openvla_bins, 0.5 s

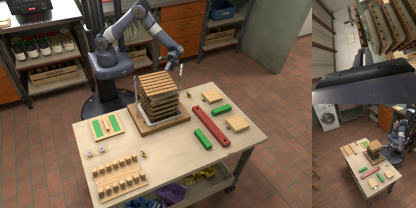R 60 -193 1346, -34 65 -68, -2 72 70, 10. Base. Camera 1055, 1 -71 -70

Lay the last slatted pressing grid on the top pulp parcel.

126 137 137 123 114 118 1 128 128 128
